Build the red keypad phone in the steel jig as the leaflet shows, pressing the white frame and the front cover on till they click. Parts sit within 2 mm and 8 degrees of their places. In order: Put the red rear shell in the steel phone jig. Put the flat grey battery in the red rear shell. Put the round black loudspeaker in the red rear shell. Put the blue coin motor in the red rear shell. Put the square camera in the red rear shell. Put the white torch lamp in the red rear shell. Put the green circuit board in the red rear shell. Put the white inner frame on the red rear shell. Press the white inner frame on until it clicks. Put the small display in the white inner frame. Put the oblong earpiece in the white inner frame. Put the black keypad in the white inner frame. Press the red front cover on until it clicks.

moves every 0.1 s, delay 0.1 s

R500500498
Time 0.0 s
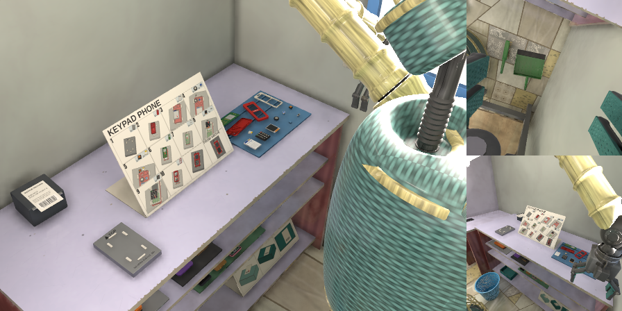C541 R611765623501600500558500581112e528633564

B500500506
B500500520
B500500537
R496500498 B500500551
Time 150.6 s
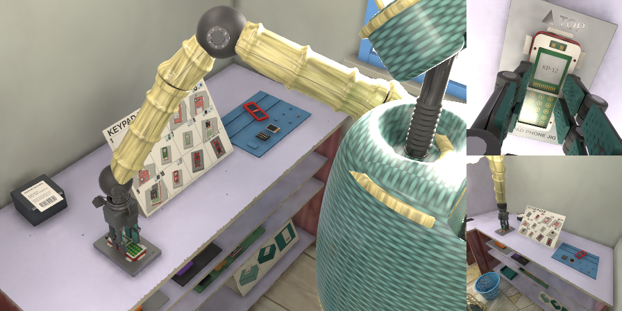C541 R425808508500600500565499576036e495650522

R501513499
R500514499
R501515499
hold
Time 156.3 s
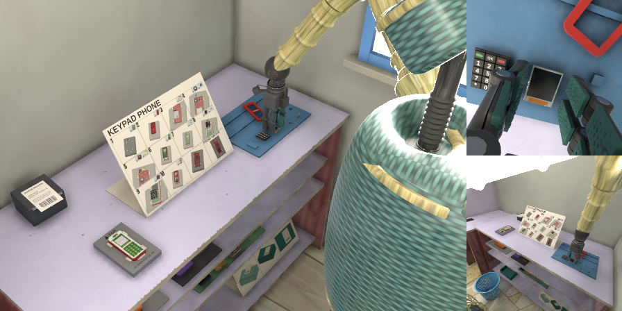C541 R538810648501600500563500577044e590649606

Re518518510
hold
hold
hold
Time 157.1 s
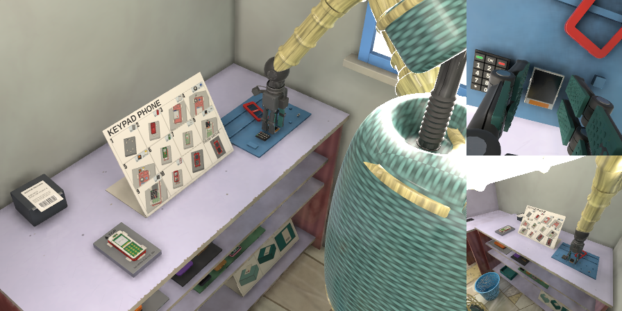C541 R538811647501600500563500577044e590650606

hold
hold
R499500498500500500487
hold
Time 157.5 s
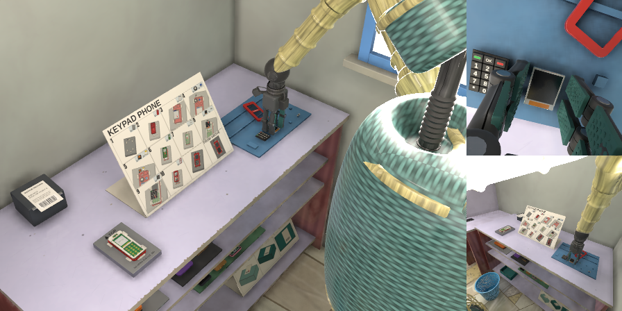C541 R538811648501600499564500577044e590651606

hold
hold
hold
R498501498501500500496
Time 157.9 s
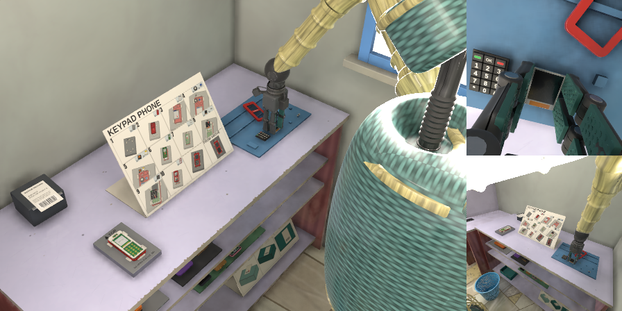C541 R538811648501600499564500577034e590650606

hold
hold
hold
R500494498
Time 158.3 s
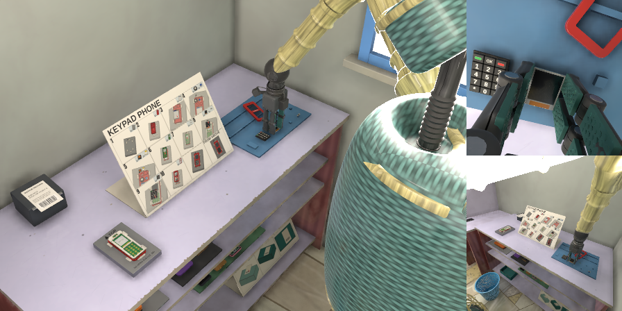C541 R538811647501600500564499577034e589650606

R499488498
R494482493
R489481487
R483487480
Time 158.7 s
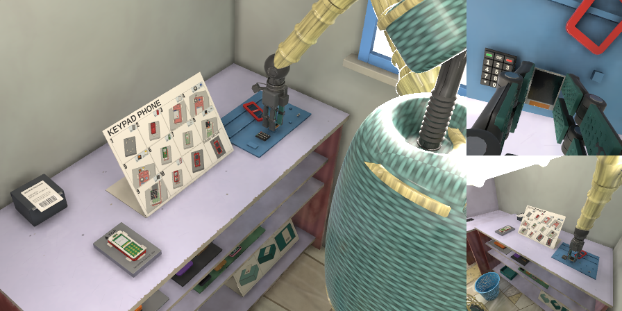C541 R536805645501600500564499577034e589644604

R478495474
R474500469e495510503
R471501466e493509502
R468500462
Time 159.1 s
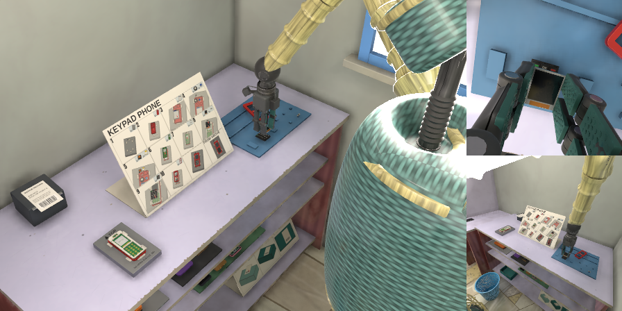C541 R526803633501600501564499577034e578641599

R466500459
R464500457
R464501456
R464500457e482506495
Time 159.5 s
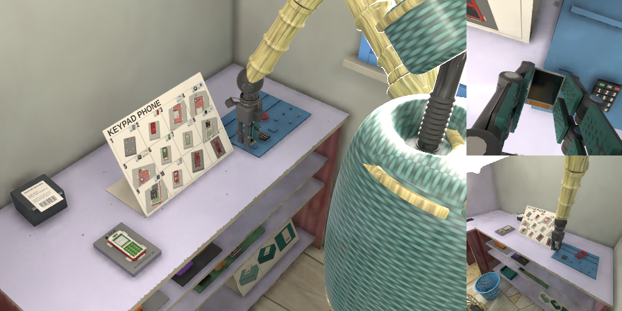C541 R511803615501600501564499577034e560637590

R465500457e484506495
R465500458499500501500e481505492
R465500458e479504489
R465500457e480505489
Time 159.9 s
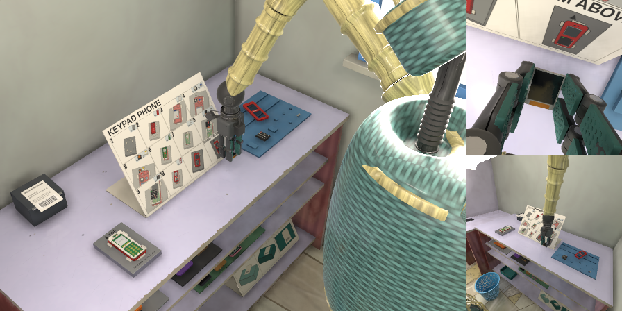C541 R495803597501600500564499577034e545636581

R465501457e480505488
R464500457e480505487
R464500457e481505486
R465500457e482505486
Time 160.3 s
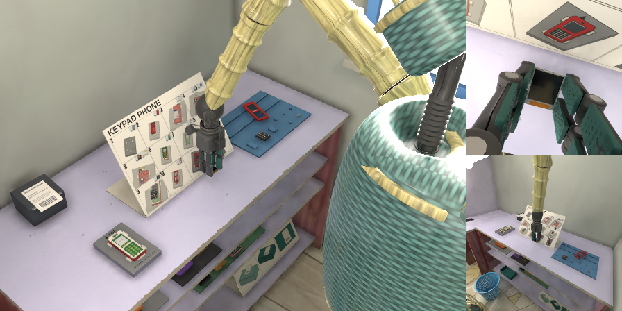C541 R480804579501600500564499577034e530637569

R466500457e482505485
R465500457e483505485
R466500458
R467499459
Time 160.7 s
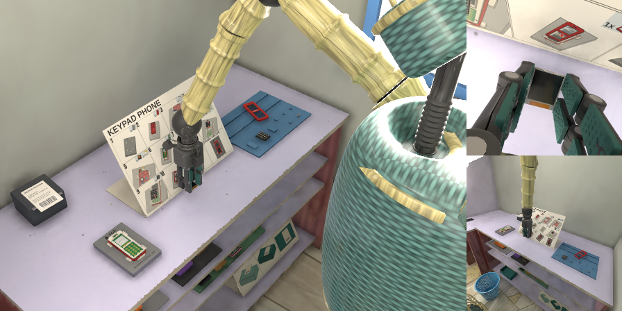C541 R464804560501600500564499577034e519638557

R467499457
R468499458
R469498458e483511483
R470497459e482515482
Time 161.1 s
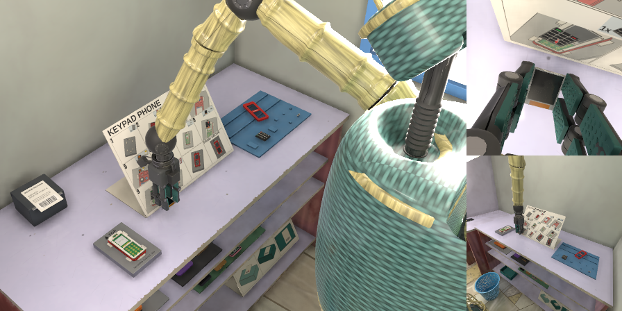C541 R447804542502600501564498577034e510640545

R470497459e480518480
R467498457e479521479
R465499457500500500500e479523479
R467501462e482522481
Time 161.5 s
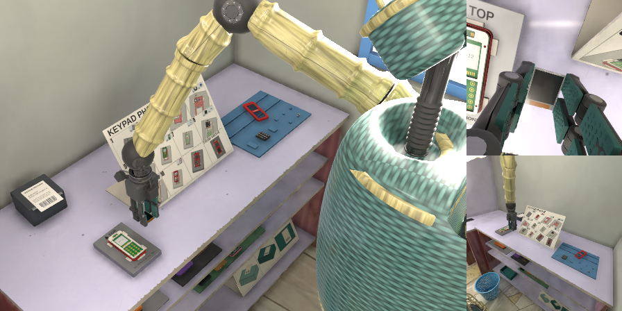C541 R434803524501600500564499577034e502644533

R472501470e485521485
R480501476e488519490
R485501481e490517493
R489503485e491518496
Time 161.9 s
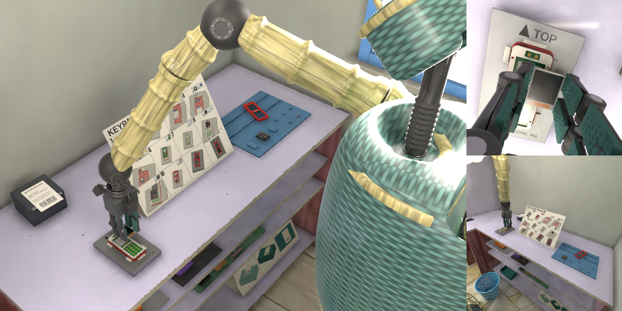C541 R423804514502600500564499577034e497648526

R493506489
R497507495
R500507499
hold
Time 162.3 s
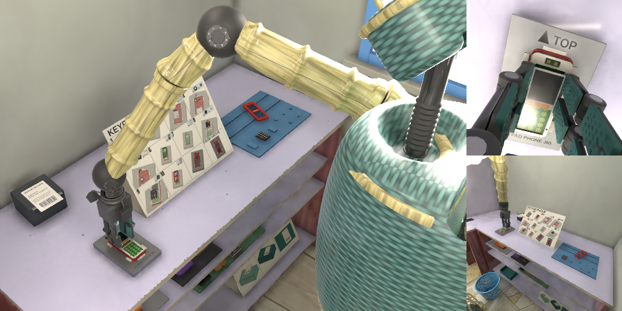C541 R421806511501600500564499577034e495651524

R500501499
hold
hold
hold
hold
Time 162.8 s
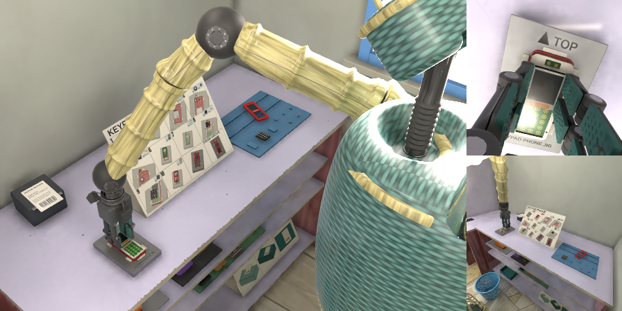C541 R421806511501600500564499577034e495651524

R501500499
hold
R501500499
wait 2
R501502499
R501503499
R501503499500501500500
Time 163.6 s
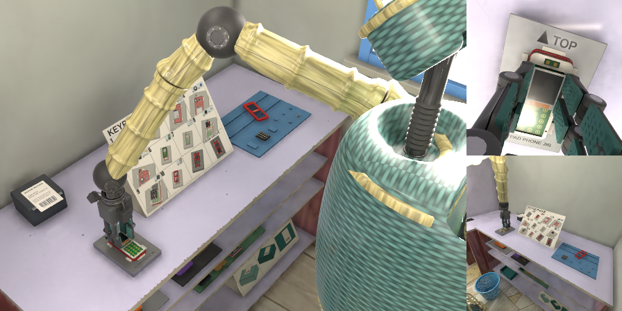C541 R421807511501600500564499577034e495652524

R500502499
R500502499500500500500
R501501499
hold
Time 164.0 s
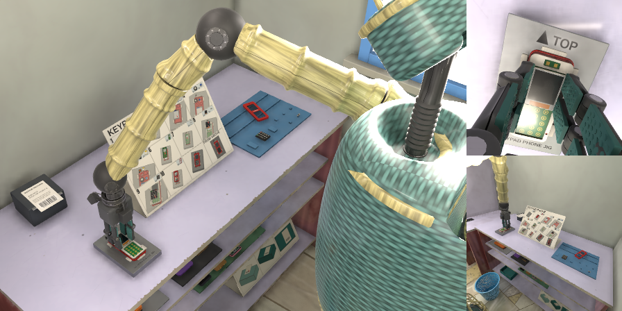C541 R421808511501600500565499576034e495652524

hold
R501500499500500500510
R500500499500500500505
hold
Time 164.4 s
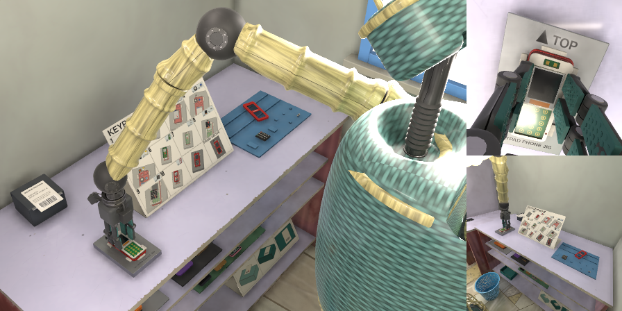C541 R421808512501600500565499576042e495652525

hold
hold
hold
R501493498
R502488500500500500487
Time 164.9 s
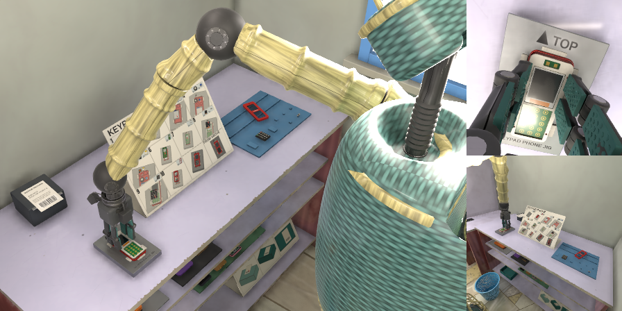C541 R421807511501600500565499576039e495651524

R508488507
R516492515
R525495527
R533499536e514496532
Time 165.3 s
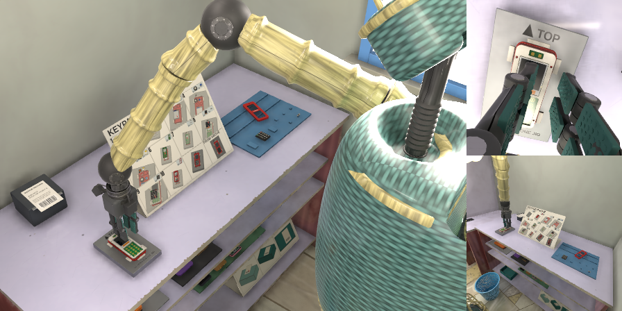C541 R428802518501600500565499576026e499645529

R537501540e516498536
R537501541e517498535
R536500540e518498533
R536501539e518500533
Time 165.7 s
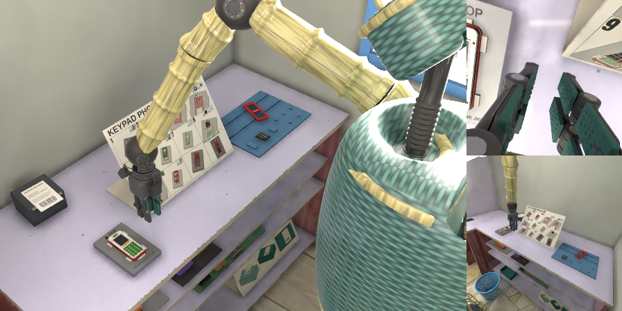C541 R443803536501600499565500576026e508640542

R537501540e519501534
R536500541501499500500e520501534
R536500541e522502534
R536501541
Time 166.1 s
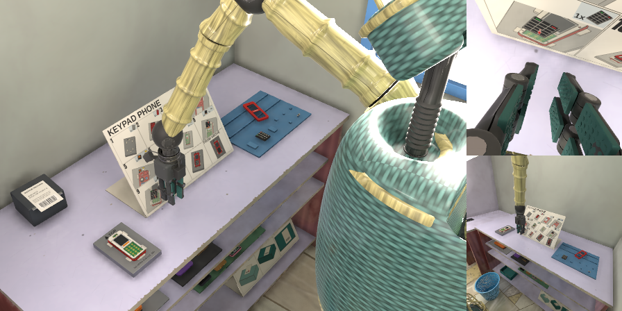C541 R459802554501600500564500577026e518636554

R536501540
R535500541
R536500541
R536500541e529507535
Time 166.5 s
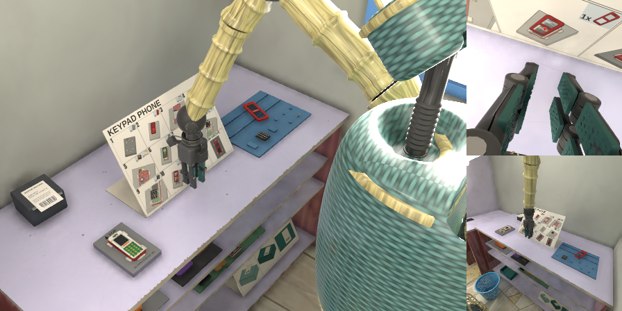C541 R475803572501600500564500577026e530635567

R536501541e531509535
R536501540e531509533
R536501540
R536500541
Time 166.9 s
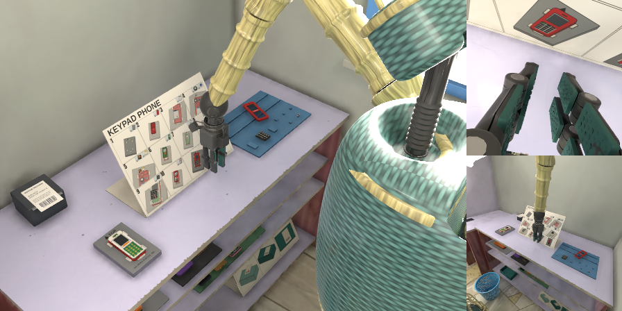C541 R490803591501600499564500577026e544635579

R535500541
R534500540e537511529
R533500539e539513528
R533501539e541513527
